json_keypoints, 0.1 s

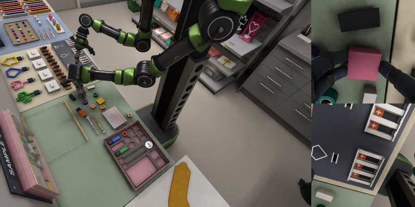R 422 -361 958, 0 0 -100, -87 -50 0, 126, tips 0 -75 146, 12 74 147, -12 74 147. L 530 -178 874, 0 0 -100, 1 -100 0, 36, tips 0 27 145, 12 -25 147, -12 -26 146. Base. Camera 612 554 1730, -43 -41 -80, -83 54 16
{"right": {"points": [422.2, -360.9, 1077.7, 485.1, -324.4, 957.5, 358.6, -397.5, 957.9], "thumb": [0.0, -75.0, 145.5], "index": [11.5, 73.7, 146.7], "middle": [-11.5, 73.7, 146.7]}, "left": {"points": [529.9, -177.7, 994.5, 530.5, -205.6, 874.5, 530.1, -150.0, 874.5], "thumb": [0.0, 27.1, 144.7], "index": [11.5, -25.3, 146.6], "middle": [-11.5, -25.8, 146.1]}, "base": [0.0, 0.0, 0.000]}

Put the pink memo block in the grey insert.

{"right": {"points": [422.3, -360.9, 1077.7, 485.1, -324.4, 957.4, 358.6, -397.5, 957.9], "thumb": [0.0, -74.8, 145.6], "index": [11.5, 73.6, 146.8], "middle": [-11.5, 73.6, 146.8]}, "left": {"points": [524.9, -163.7, 1027.5, 523.8, -184.2, 907.5, 526.4, -143.1, 907.5], "thumb": [0.0, 20.1, 142.9], "index": [11.5, -17.4, 144.6], "middle": [-11.5, -20.7, 144.8]}}
